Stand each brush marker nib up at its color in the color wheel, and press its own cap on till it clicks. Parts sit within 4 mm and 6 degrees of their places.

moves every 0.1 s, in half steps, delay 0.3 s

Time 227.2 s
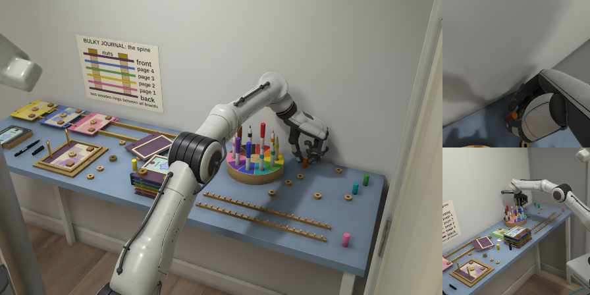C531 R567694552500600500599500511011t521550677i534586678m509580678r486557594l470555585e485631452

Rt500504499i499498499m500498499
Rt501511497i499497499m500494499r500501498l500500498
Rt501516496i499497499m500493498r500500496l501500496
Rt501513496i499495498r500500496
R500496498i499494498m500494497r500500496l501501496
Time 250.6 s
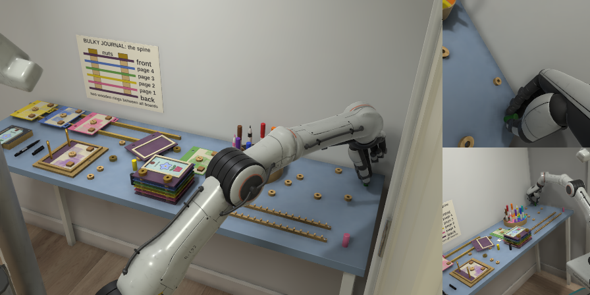C531 R609695527532595495515500599008t521550676i534576679m509582678r486557593l470555584e506631433

R472466502502492502500m499492497r500500496l501501496
R450458506500486502500r500500496l501501496
R426454510500480504500i499496499r500501496
R412454512500474506500t499512497i499495499r500501496l500501497
R406454512500470506500t499514496m500491496r500501496l500501497
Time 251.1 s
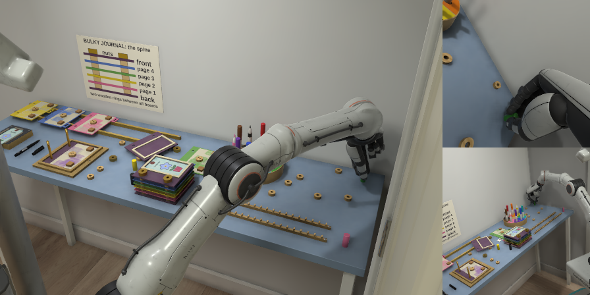C531 R605690527531595497511500599004t522553677i534576677m509580679r486557588l470557580e505629433

R404454512500466508500t499515495i498494498m500490496r500501496l500501497
R404456512498464508500r499501496l500501497
R406458512498464508500
R406458512498464510500r499502498l500501498
R404456512500466510500
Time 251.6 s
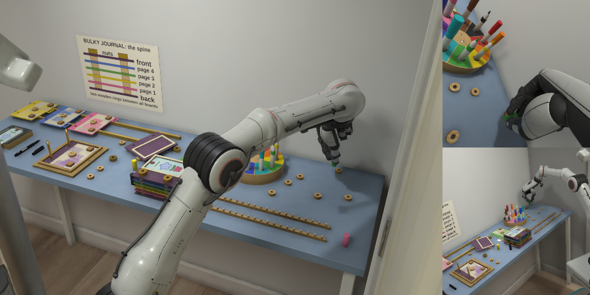C531 R581678531528596505484499599004t523553677i533576678m509580679r486558582l470558574e496619429

R404456512500466510500
R404456512498468508500
R408462514498472508500
R412466512498476508500
R436480508500484506500
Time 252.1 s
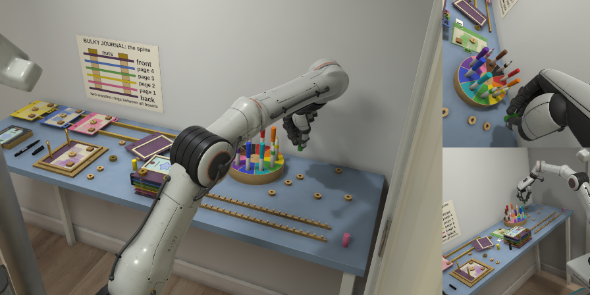C531 R555667536520597512454498589004t522553677i533576678m509580679r485560580l469559572e490615428

R462494504500490504500
R484502500
Rt498510497i500497499m500492496r500501499
hold
Rt497510497
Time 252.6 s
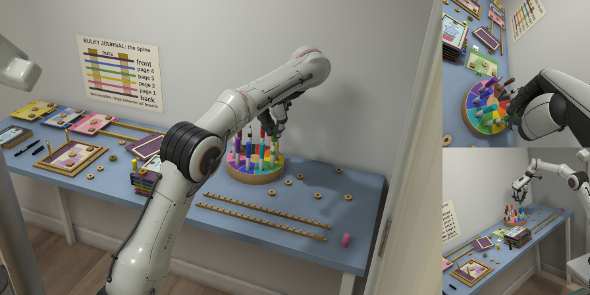C531 R538661538514598514440497580004t522553677i533576678m509580679r485560580l469559572e485613429

hold
hold
R500498496
hold
hold
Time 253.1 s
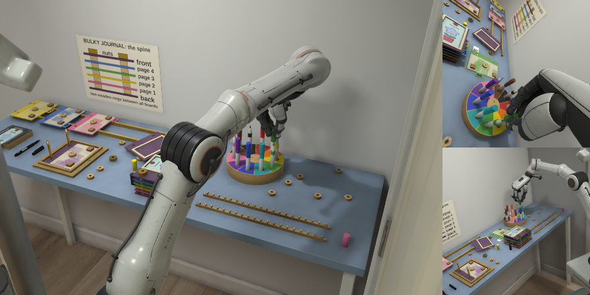C531 R538662539514598514440497580004t522553677i534576678m509581679r486561579l469559572e485613429

hold
R498500498498500498500
R498502500496500496500
R496504500498500496500
R498508500
R498510498
R500510498500500500500
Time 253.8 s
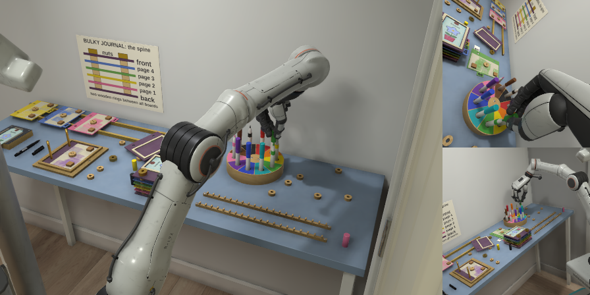C531 R538662538515598513440499580004t522552677i534576678m509581679r486561579l469559572e485613430

R500508496
R500508496
R498508496
R498508498
R500510498
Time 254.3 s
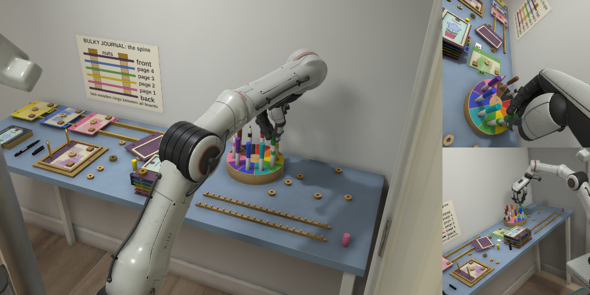C531 R538665539516598512440500580004t522552677i534576678m509581679r486561579l469559572e484613429

R500510498
R500510498
R500508498
R500508496
R500510496
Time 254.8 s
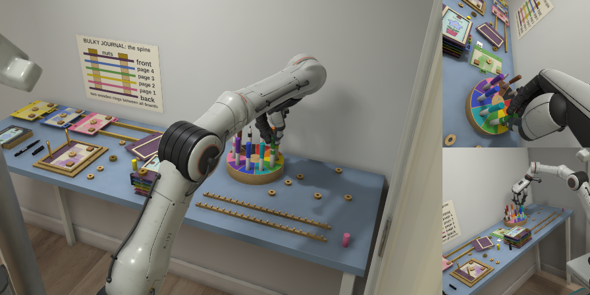C531 R538668539516598512440500580004t522552677i534576678m509581679r486561579l469559572e484613429

R498512498
R500514498t499512496m499491496
R500518498t500514496i499497499m499490496
R500522498t500516495i499496499
R500498498500500500500
